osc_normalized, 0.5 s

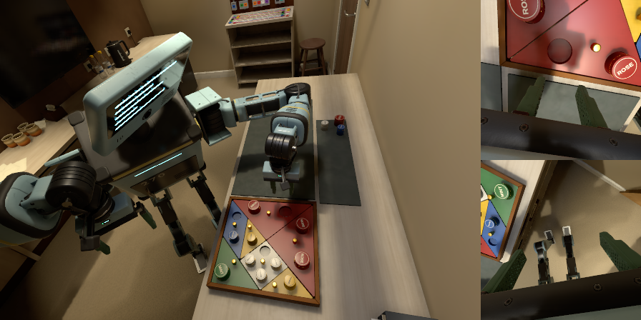R 413 -128 274, 0 0 -100, 0 -100 0, 110. L 420 326 104, 0 -1 -100, -66 -75 1, 47. Base. Camera 829 62 767, -67 23 -70, 48 86 -17

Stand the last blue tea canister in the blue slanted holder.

[0.000, 0.000, 0.000, 0.000, 0.000, 0.000, -1.00, -0.265, 0.711, -0.003, 0.001, 0.003, 0.102, 0.15, 0.000, 0.000, 0.000]
